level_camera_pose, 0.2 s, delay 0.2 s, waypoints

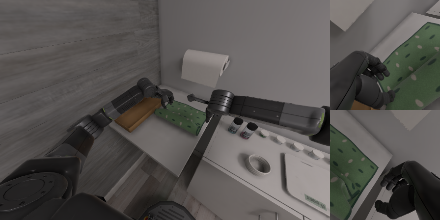R 218 418 394, 3 100 6, 45 -7 89, 30, tips 15 24 124, 21 69 125, 4 69 125, -13 70 122, -27 72 109. L 11 443 529, 9 99 12, -69 15 -71, 30, tips 15 -24 125, 21 -69 125, 4 -69 125, -13 -70 121, -28 -72 109. Base. Head 22 40. Camera 1388, -1 68 74, 100 1 0
R555604349503600506545493589030t500500500i500500500m500500500r500500500l500500500 L503611382509599512431515429030t500500500i500500500m500500500r500500500l500500500 B500500500 E500500

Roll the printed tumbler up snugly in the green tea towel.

R567596328506599511544488589030t500499500i500501500m500499500 L503613362525591532443541429030t500501500i500499500m500499500l500501500 E499500
